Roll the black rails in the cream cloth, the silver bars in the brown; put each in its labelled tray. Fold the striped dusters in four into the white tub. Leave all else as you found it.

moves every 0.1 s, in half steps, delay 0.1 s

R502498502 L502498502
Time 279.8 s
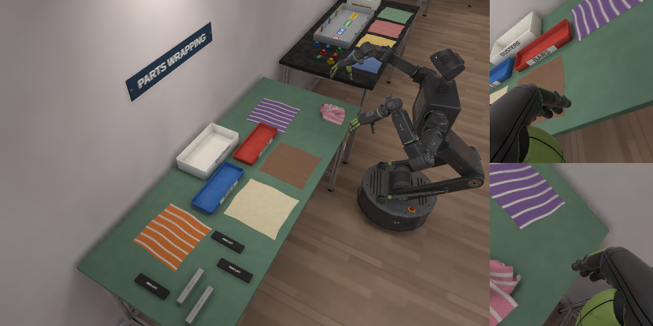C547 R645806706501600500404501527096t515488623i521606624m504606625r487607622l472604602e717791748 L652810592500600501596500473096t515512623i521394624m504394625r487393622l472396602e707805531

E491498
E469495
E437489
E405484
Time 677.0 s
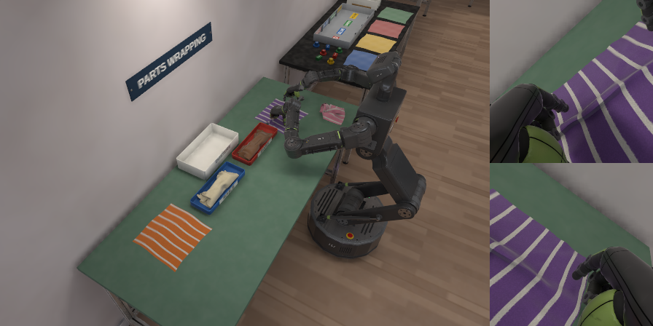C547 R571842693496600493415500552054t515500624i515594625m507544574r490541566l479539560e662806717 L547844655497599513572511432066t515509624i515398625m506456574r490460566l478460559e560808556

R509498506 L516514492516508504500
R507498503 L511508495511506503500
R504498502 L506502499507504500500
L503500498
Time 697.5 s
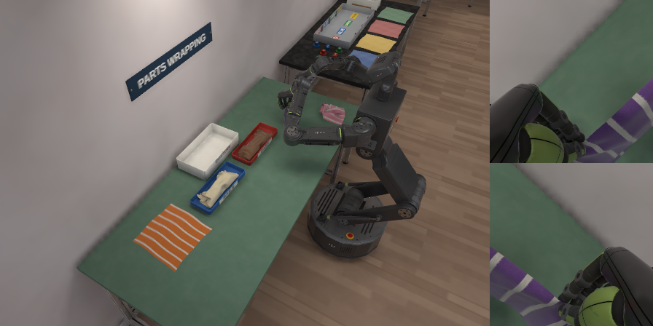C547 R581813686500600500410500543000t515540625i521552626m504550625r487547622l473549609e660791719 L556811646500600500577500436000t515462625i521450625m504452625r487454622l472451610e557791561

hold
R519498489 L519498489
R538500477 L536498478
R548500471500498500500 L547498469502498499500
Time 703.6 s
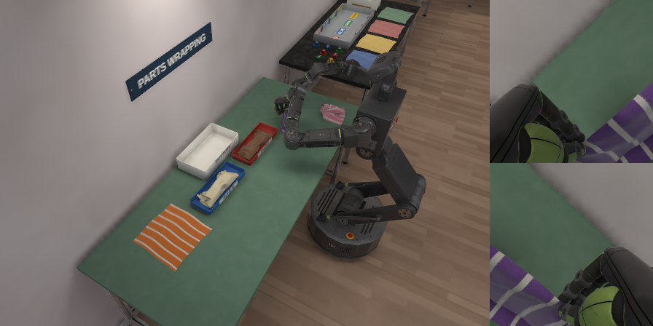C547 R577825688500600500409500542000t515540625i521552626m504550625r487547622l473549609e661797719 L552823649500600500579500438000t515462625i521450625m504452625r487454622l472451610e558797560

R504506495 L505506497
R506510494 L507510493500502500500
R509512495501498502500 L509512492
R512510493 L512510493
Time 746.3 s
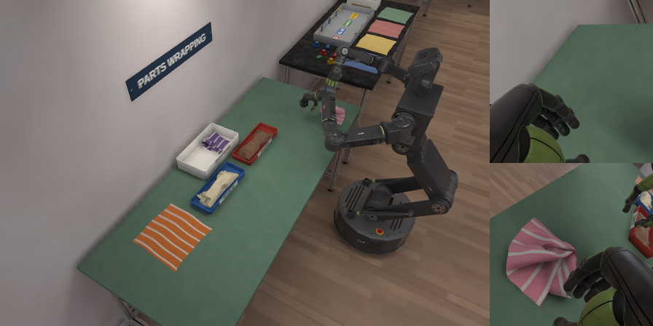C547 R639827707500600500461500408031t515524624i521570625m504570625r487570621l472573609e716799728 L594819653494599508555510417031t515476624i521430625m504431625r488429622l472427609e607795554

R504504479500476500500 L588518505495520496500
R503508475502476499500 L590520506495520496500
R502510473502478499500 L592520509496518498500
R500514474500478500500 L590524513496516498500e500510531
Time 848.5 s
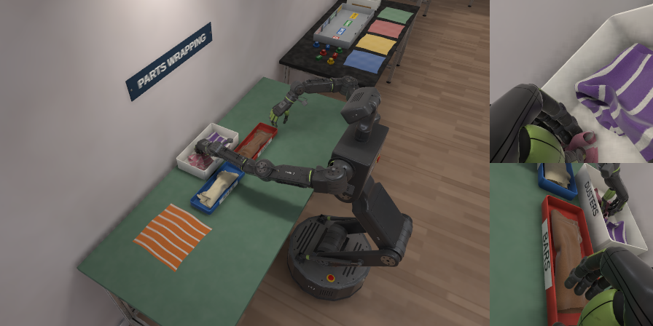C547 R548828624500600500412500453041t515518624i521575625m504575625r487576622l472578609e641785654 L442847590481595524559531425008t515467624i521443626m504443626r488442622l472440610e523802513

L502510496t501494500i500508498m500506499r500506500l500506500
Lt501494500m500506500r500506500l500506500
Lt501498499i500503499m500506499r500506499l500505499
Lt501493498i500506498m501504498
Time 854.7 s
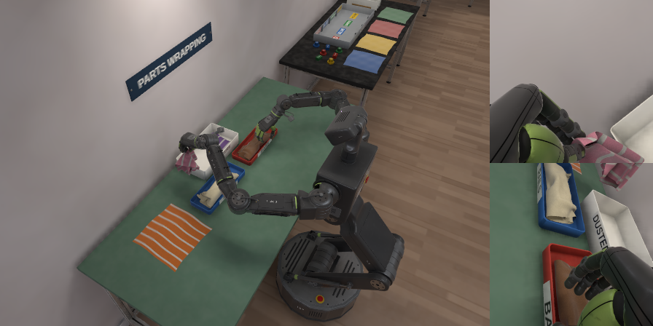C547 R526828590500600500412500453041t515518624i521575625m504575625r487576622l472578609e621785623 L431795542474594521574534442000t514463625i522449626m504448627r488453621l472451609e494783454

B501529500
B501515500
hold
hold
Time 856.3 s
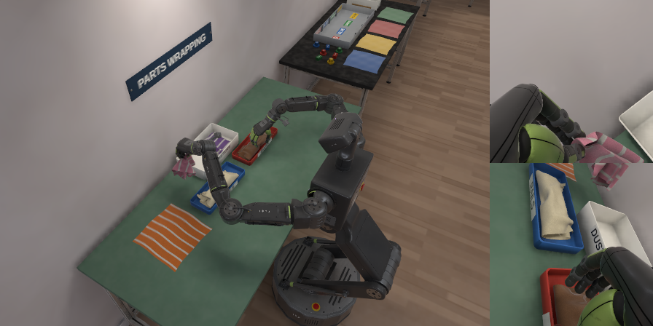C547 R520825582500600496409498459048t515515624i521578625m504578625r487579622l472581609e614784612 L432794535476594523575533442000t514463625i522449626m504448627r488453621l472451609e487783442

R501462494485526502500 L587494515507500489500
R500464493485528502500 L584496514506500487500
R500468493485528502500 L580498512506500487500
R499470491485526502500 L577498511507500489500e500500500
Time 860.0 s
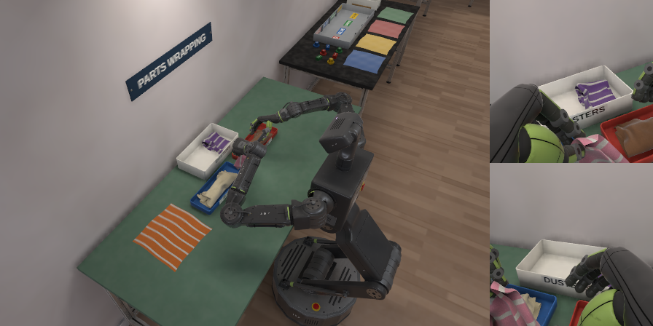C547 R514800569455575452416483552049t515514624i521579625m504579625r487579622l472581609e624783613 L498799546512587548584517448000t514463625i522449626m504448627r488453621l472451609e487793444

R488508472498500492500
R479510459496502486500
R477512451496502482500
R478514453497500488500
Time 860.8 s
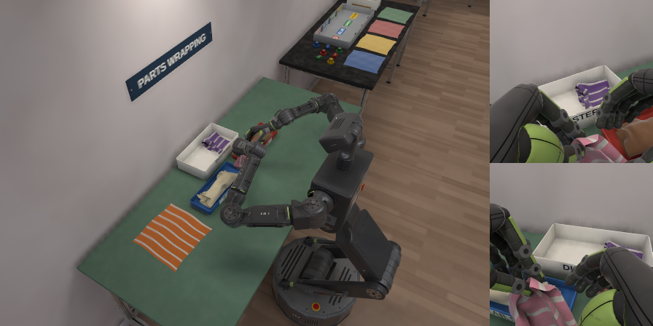C547 R506806555464579450415495553049t515514624i521579625m504579625r487579622l472581609e607782611 L498799546512587548584517448000t514463625i522449626m504448627r488453621l472451609e487793444

R490508476e474502492
R492502484e483504496
R496500490
R500500496
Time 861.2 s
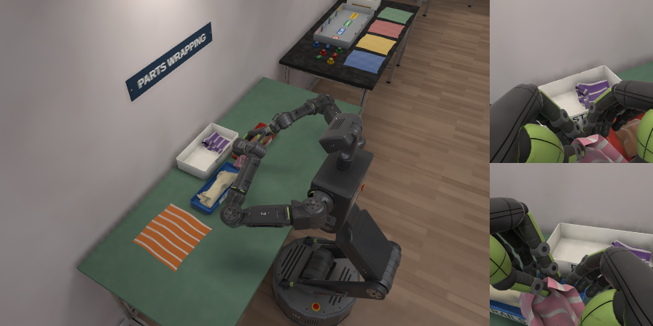C547 R504807550464579450415494553049t515514624i521579625m504579625r487579622l472581609e602782610 L498799546512587548584517448000t514463625i522449626m504448627r488453621l472451609e487793444

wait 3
Rt500506500i500495500m500495500r500495500l500494500
hold
Rt500506500i500495500m500495500r500495500
Rt500505500i500495500m500495500r500495500l501494500
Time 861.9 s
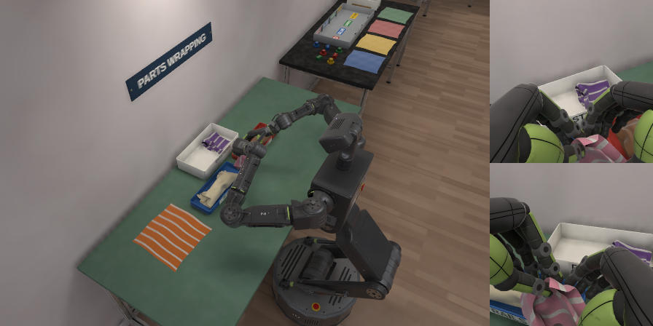C547 R504807550464579450415494553042t515518624i521575625m504575625r487576622l472577609e601782610 L498799546512587548584517448000t514463625i522449626m504448627r488453621l472451609e487793444

Rt500504500i500495500m500495500r500495500l501494500
Rt500504500i500495500m500495500r500495500
Rt500504500i500495500m500495500r500495500l500495500
Rt500504500i500495500m500495500r500495500l500495500
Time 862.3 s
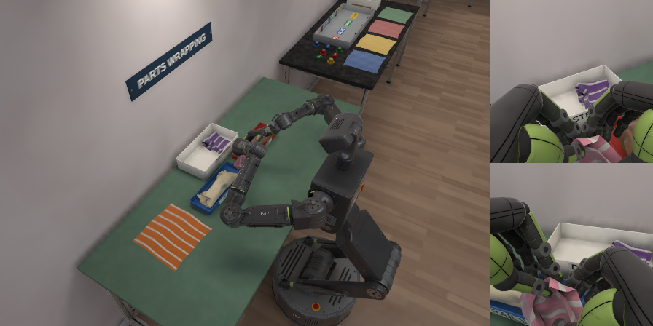C547 R504807550464579450415494553031t515523624i521570625m504570625r487570622l473570609e601782610 L498799546512587548584517448000t514463625i522449626m504448627r488453621l472451609e487793444

Rt500505500i500495500m500495500r500495500l500495500
Rt500505500i500495500m500495500r500495500l500495500
Rt500505500i500495500m500495500r500495500l500495500
Rt500505500i500495500m500495500r500495500l500495500
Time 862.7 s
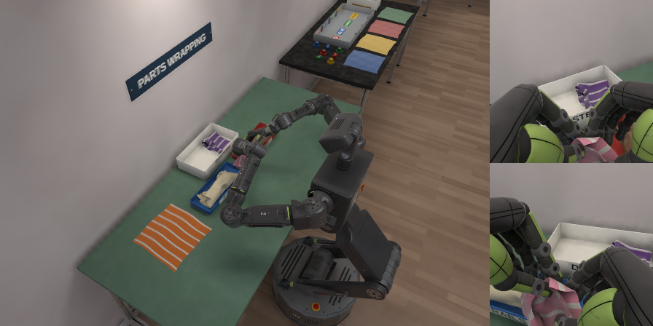C547 R504807550464579450415494553020t515529625i521564625m504563625r487564622l473565609e601782610 L498799546512587548584517448000t514463625i522449626m504448627r488453621l472451609e487793444

Rt500505500i500494500m500495500r500495500l500495500
Rt500505500i500494500m500495500r500495500l500495500
Rt500505500i500494500m500495500r500495500l500495500
Rt500505500i500494500m500495500r500495500l500495500
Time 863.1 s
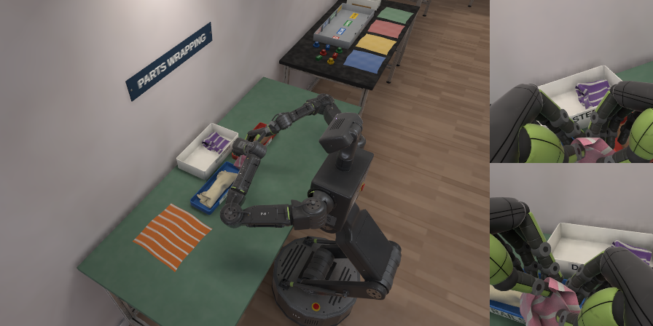C547 R504807550464579450415494553008t515534625i521558626m504557626r487558622l472558609e601782610 L498799546512587548584517448000t514463625i522449626m504448627r488453621l472451609e487793444

Rt500505500i500493500m500494500r500495500l500495500
Rt500506500i500492499m500494500r500495500l500495500
Rt500508499i500492497m500494499r500494500l500495500
Ri499493498m500498499r500495500
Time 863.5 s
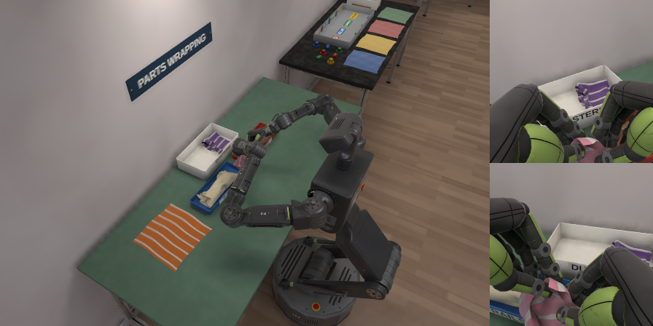C547 R504807550464579450415494553002t515536626i522554627m504552626r487552622l472552609e601782610 L498799546512587548584517448000t514464625i522449626m504448627r488453621l472451609e487793444

Rt501514495i499490496m501496497
Rt501520493i498486495m501494496
Rt502522491i498484494m501492496
hold
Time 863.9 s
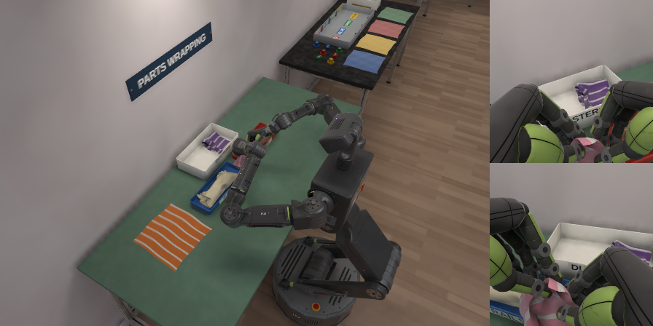C547 R504807550464579450415494553001t515538626i522554627m504553627r487547622l472549609e601782610 L498799546512587548584517448000t514464625i522449626m504448627r488453621l472451609e487793444

hold
R502496496
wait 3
R503496498
hold
hold
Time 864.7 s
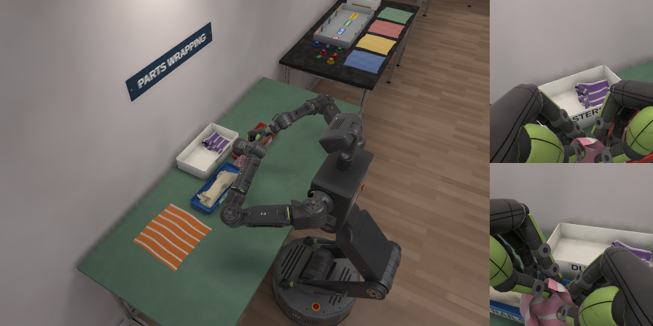C547 R504807550464579450415495553000t515537625i522553627m504552626r487547622l472549609e601782610 L498799546512587548584517448000t514464625i522449626m504448627r488453621l472451609e487793444

R502496496
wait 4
R503494498
hold
R502496496
hold
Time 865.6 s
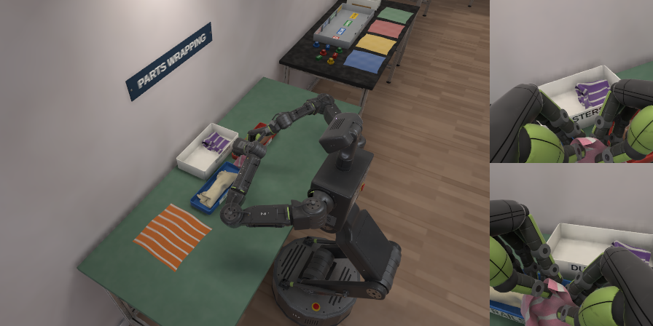C547 R504807550464579450415495553000t515538625i522554627m504552626r487547622l472549609e601782610 L498799546512587548584517448000t514464625i522449626m504448627r488453621l472451609e487793444

hold
hold
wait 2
Lt503479492i498512495l500499501
Lt502490496i498501499m500498498r499491502l498492502
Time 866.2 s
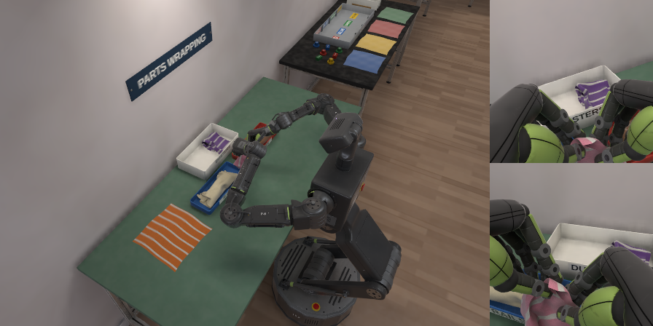C547 R504807550464579450415495553000t515538625i521554627m504552626r487547622l472549609e601782610 L498799546512587548584517448000t514464625i522449626m504448627r488453621l472451609e487793444

Lt501509499i500483501m500483500r499478502l498479502
Lt501521499i499475500m500479499r498467502l500473500
Lt501524500i499476499m500477499r500477499
L502498499t500518500i499484499r501489498l501489499
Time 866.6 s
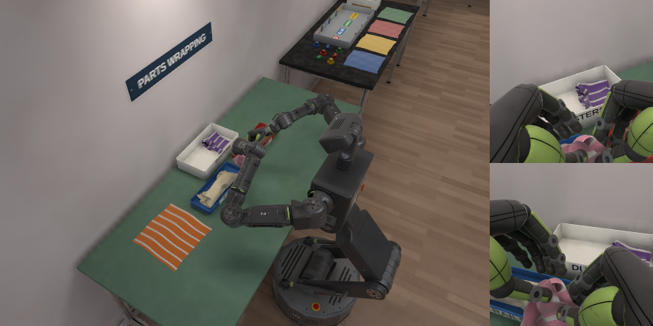C547 R504807550464579450415495553000t515537625i521552626m504553627r487547622l472549609e601782610 L498799546512587548584517448029t515475624i522431627m504431626r486427624l470428611e487793444

Lt500507500i499493499m500493500r502497498l502493499
Lt500501500i500498500
hold
hold
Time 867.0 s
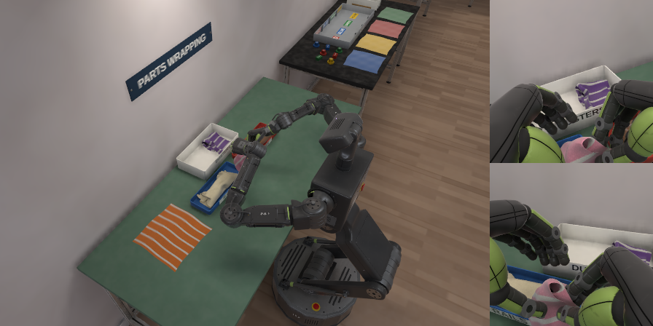C547 R504807550464579450415494553000t515537625i521552626m504553627r487547622l472549609e601782610 L498799546512587548584517448051t515487624i521421625m504420626r488421622l473419609e487793444

hold
hold
L501498497501500502500
L501496497
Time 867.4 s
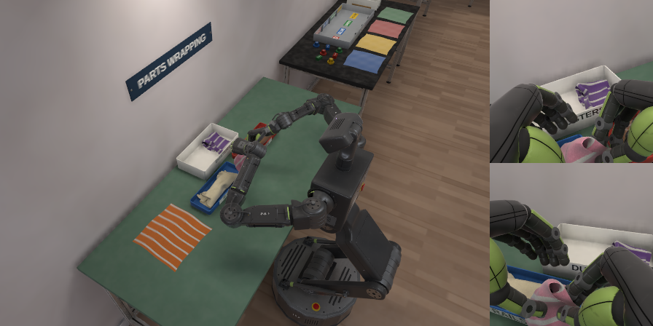C547 R504807550464579450415494553000t515537625i521552626m504553627r487547622l472549609e601782610 L498799546512587548584517448050t515486624i521421626m504420626r488420622l473418609e487793444

hold
L501496497
L501492497502500499500
L498484492502500496500
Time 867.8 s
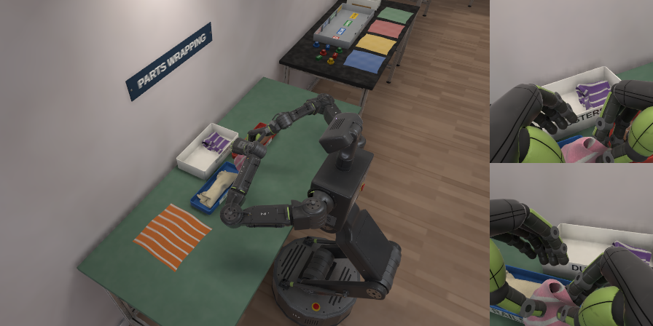C547 R504807550464579450415494553000t515537625i521552626m504553627r487547622l472549609e601782610 L498799546511587548584518448050t515486624i521421626m504420626r488420622l473418609e487793444

L496476486505500492500
L490472476508502490500
L484478466512502488500e501504448
L475494455517502482500
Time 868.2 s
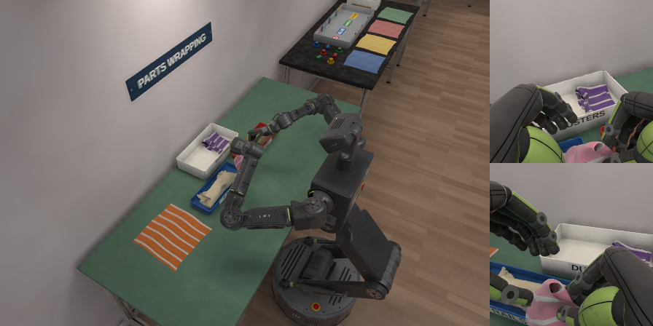C547 R504807550464579450415494553000t515537625i521552626m504553627r487547622l472549609e601782610 L496794542517584552584515448050t515486624i521421626m504420626r488420622l473418609e487793440

L469512446522504479500
L468522444525504480500
L471528450525504480500
L477538458525504480500
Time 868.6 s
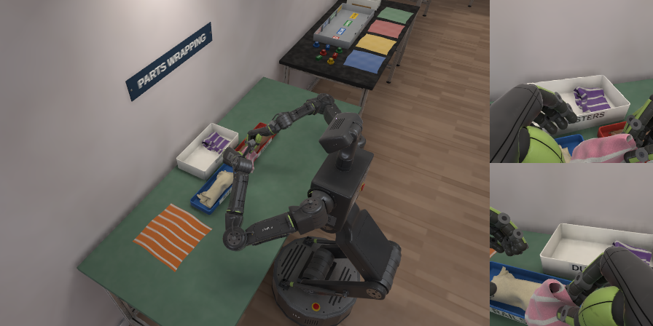C547 R504807550464579450415494553000t515537625i521552626m504553627r487547622l472549609e601782610 L489797530532568566585511448050t515486624i521421626m504420626r488420622l473418609e493802417

L481544465525504483500
L487538475519502486500
L493526485513502490500
L497512495507500496500
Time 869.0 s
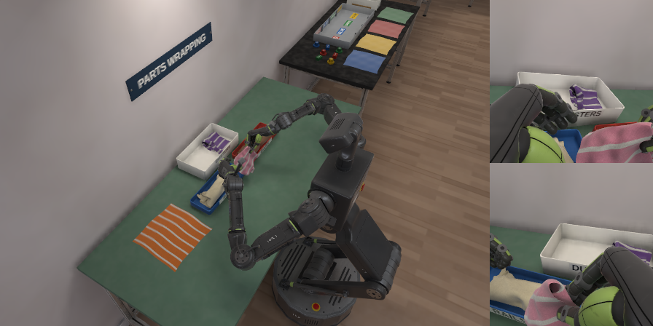C547 R504807550464579450415494553000t515537625i521552626m504553627r487547622l472549609e601782610 L486804525539555574585509448050t515486624i521421626m504420626r488420622l473418609e498807406

hold
L503498501500500500500
hold
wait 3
L506498501
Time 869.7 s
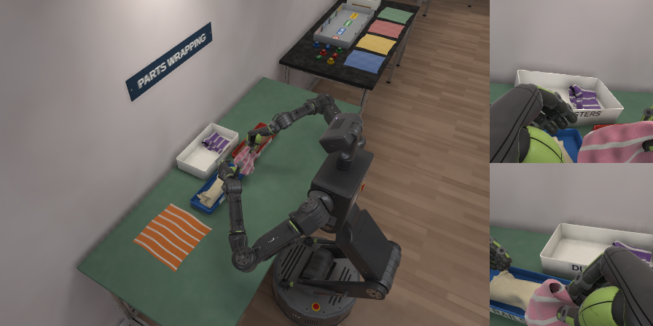C547 R504807550464579450415494553000t515537625i521552626m504553627r487547622l472549609e601782610 L485805525540553575585509448050t515486624i521421626m504420626r488420622l473418609e500808404

hold
hold
L503498501
R501496502497496502500
R502496503491492505500
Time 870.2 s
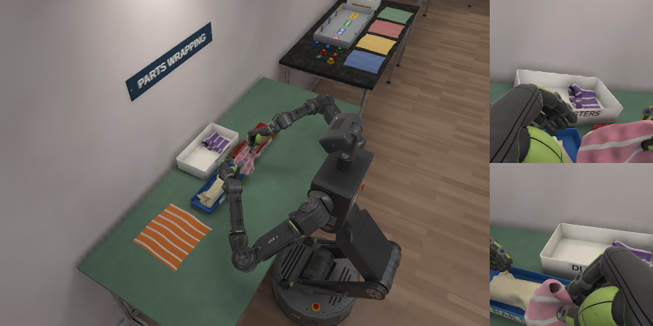C547 R504807550464579450415494553000t515537625i521552626m504553627r487547622l472549609e601782610 L486805525540553575585509448050t515486624i521421626m504420626r488420622l473418609e500808404

R506496506488490507500
R506494506487488510500
R503494505486488511500
R503496505483488510500
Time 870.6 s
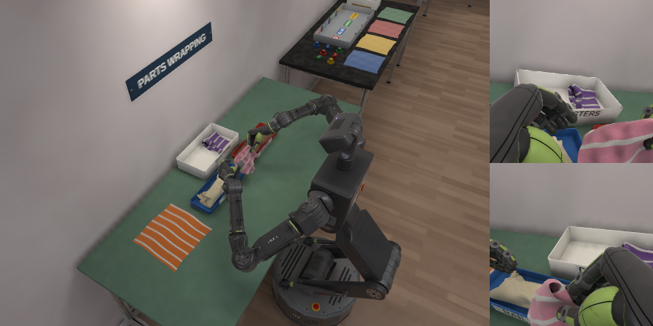C547 R504806551464573442412494547000t515537625i521552626m504553627r487547622l472549609e606785611 L486805525540553575585509448050t515486624i521421626m504420626r488420622l473418609e500808405

R503494505483486510500
R503494505486486511500
R503494505486488511500
R505494504484488512500
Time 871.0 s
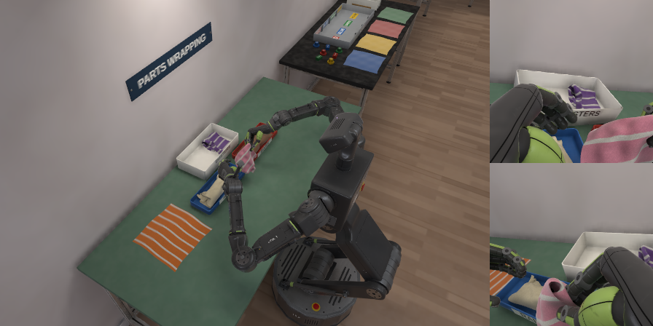C547 R505805551465562430408492538000t515537626i521552626m504553627r487547622l472549609e611788612 L486805525540553575585509448050t515486624i521421626m504420626r488420622l473418609e500808405

R503494505484486512500
R502494503486486511500
R502496503488490507500
R502496503491494505500
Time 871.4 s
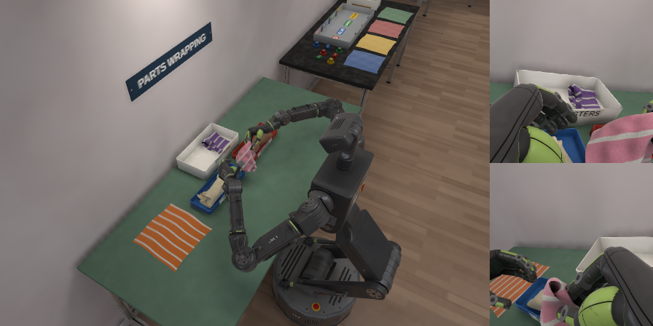C547 R505803552468551420405488530000t515537626i521552626m504552627r487547622l472549609e614792612 L486805525540553575585509448050t515486624i521421626m504420626r488420622l473418609e500808405

L502498499
hold
hold
R503494498506502499500 L502500499502500499500
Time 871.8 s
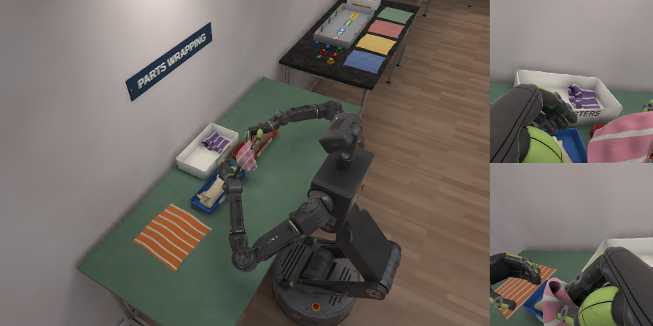C547 R505803552469547417405487528000t515537626i521552626m504552627r487547622l472549609e614794612 L486805525540553575585509448050t515486624i521421626m504420626r488420622l473418609e500808405

R503492498511504495500
R502488496519504493500e489462502 L502502499503500498500
R502486496523506491500 L503502498506502499500
R502482496524508490500 L503502498506502499500
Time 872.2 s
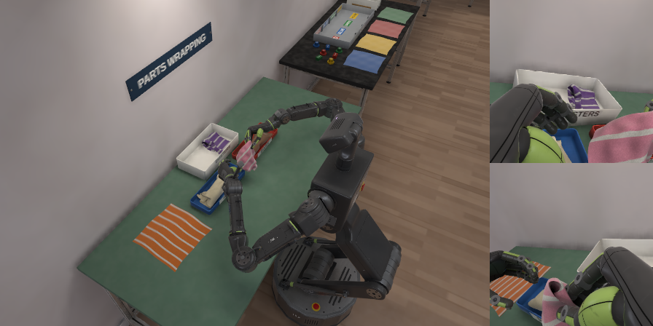C547 R505802552469557424405487529000t515537626i521552626m504552627r487547622l472549609e613787612 L486806525541551576585509448050t515486624i521421626m504420626r488420622l473418609e500809404

R502484496525508492500 L502502499506500499500
R502484496525508492500 L503504501506500499500
R502486499526508489500 L503504501505500497500
R503486498526506489500 L503502498505500497500
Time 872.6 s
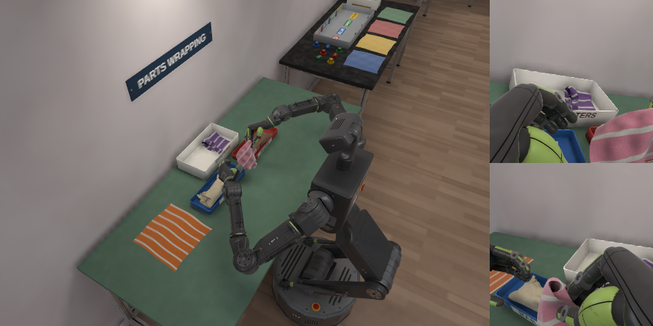C547 R505800552469570436406488533000t515537626i521552626m504552627r487547622l472549609e610782612 L486807525542547578585511448050t515486624i521421626m504420626r488420622l473418609e501810403

R502484496525506492500 L503502498506502499500
R502484496525508492500 L504502500506502499500
R502486496524508490500 L503504501505500497500
R502486496524508490500 L502504499505500497500
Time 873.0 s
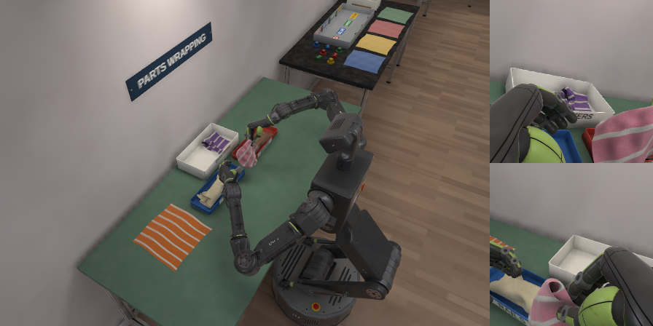C547 R505797553471583452407489536000t515537626i521552626m504553627r487547622l472549609e604775610 L486808525543543579584511448050t515486624i521421626m504420626r488420622l473418609e502811402

R501484497525508492500e472460484 L502502499506500499500
R501486497525506492500e472456482 L503502498504500500500
R502486496524506490500 L504502500504502500500
R502486496526508489500 L503502501506502499500
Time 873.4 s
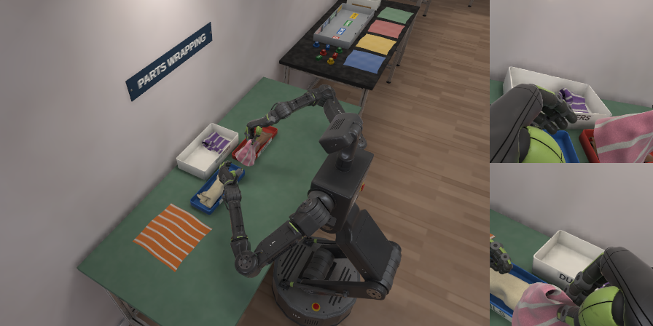C547 R505795553475592470409488539000t515537626i521552626m504553627r487547622l472549609e598766607 L486809525544539581585512448050t515486624i521421626m504420626r488420622l473418609e503812401

R502486496526508489500 L503504501505500497500
R501486497524508490500 L503504501505500497500
R502488496525508492500 L504502500506500499500
R502488496525506492500 L504502500506500499500
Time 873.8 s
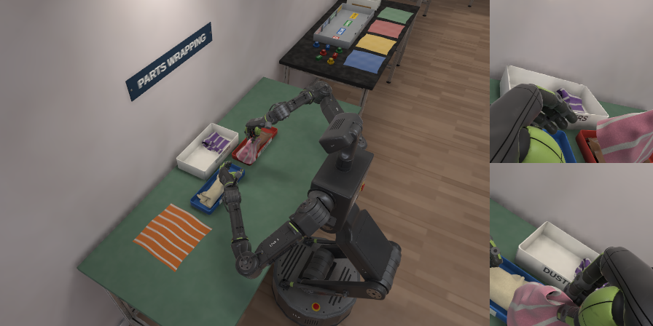C547 R505793553482598490410488542000t515537625i521552626m504553627r487547622l472549609e591758601 L487810526545535582584513448050t515486624i521421626m504420626r488420622l473418609e504813401

R502488496524506490500 L503502501506502499500
R502490499519506493500
R502492499511504495500 L503500501502500499500
R503496501506502499500
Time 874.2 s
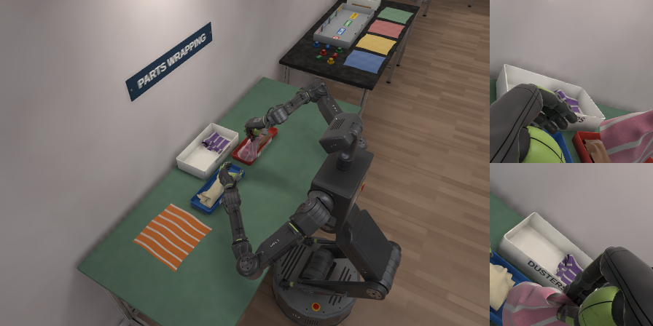C547 R505791553488599508411486544000t515537625i521552626m504553627r487547622l472549609e585751595 L487810526546531583584514448050t515486624i521421626m504420626r488420622l473418609e504814401

hold
hold
hold
hold
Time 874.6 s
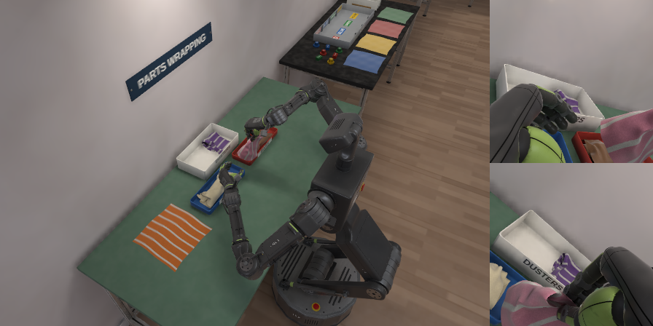C547 R506790553489599511412486544000t515537625i521552626m504553627r487547622l472549609e585750594 L487811526546531583584514448050t515486624i521421626m504420626r488420622l473418609e505814400

hold
hold
R506498501
hold
